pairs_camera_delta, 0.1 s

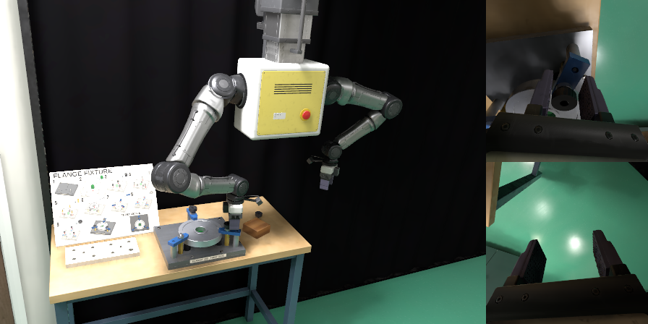R 399 106 1911, -7 93 36, 44 -30 85, 66. L -37 251 1622, -6 93 37, 10 37 -92, 38. Base. Camera 945, 7 -93 -37

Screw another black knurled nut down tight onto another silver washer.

R: position x=-2 y=+0 z=+0 rotation rx=+0.0 ry=+0.0 rz=+0.1 | L: position x=-35 y=-4 z=+3 rotation rx=-0.1 ry=+0.2 rz=+0.0 | base forward=+0 left=+0 turn_left=+0.0
